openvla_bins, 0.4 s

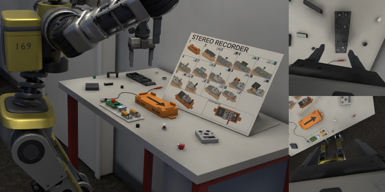R 15 -189 1419, -4 94 33, 33 32 -89, 110. L -16 -143 2009, -4 94 33, 94 -8 34, 76. Base. Camera 615, 4 -94 -33

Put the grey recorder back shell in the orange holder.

128 128 128 128 128 128 255 125 143 161 130 92 117 176 128 128 128
